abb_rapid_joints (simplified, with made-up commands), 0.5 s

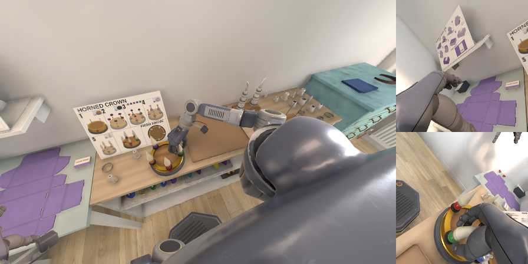R joints 60 64 -93 87 99 -72 -72, 430 -182 109, 0 0 -100, -7 100 0, 31, tips 15 23 125, 24 70 126, 6 69 125, -10 40 66, -22 39 60. L joints -81 29 126 141 22 -66 -43, 400 328 264, 54 17 -82, -79 -24 -57, 96, tips 15 12 123, 21 -106 124, 4 -106 125, -13 -107 122, -28 -104 102. Torso joints 621. Base. Head -37 52. Camera 93 -47 696, 50 -37 -78, -60 -80 0
T_ROB_R: MoveAbsJ [60.0,64.0,-93.3,87.3,98.9,-71.7,-71.9], v10, fine, tool0;
T_ROB_R: g_MoveTo 31.2;
T_ROB_R: Set_thumb [14.7,23.3,124.9];
T_ROB_R: Set_index [24.3,69.5,125.5];
T_ROB_R: Set_middle [6.1,69.3,125.5];
T_ROB_R: Set_ring [-10.1,40.2,66.1];
T_ROB_R: Set_little [-21.6,39.0,59.5];
T_ROB_L: MoveAbsJ [-80.8,29.0,126.3,141.2,21.9,-66.0,-43.4], v10, fine, tool0;
T_ROB_L: g_MoveTo 96.0;
T_ROB_L: Set_thumb [15.0,12.0,123.1];
T_ROB_L: Set_index [21.1,-105.7,124.2];
T_ROB_L: Set_middle [4.0,-106.2,125.3];
T_ROB_L: Set_ring [-12.5,-106.9,121.5];
T_ROB_L: Set_little [-28.1,-104.4,102.2];
Set_torso [621.1];
Set_base [0.0,0.0,0.0];
Set_head [-36.8,51.6];

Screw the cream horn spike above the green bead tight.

T_ROB_R: MoveAbsJ [39.5,69.7,-91.9,68.9,105.5,-96.4,-114.1], v200, fine, tool0;
T_ROB_R: g_MoveTo 8.3;
T_ROB_R: Set_thumb [14.8,30.9,124.9];
T_ROB_R: Set_index [23.7,63.0,125.6];
T_ROB_R: Set_middle [6.1,64.4,125.5];
T_ROB_R: Set_ring [-10.2,40.2,66.2];
T_ROB_R: Set_little [-21.1,39.0,59.2];
T_ROB_L: MoveAbsJ [-80.9,29.1,126.6,141.3,22.0,-66.1,-43.5], v10, fine, tool0;
Set_base [0.1,0.0,0.0];
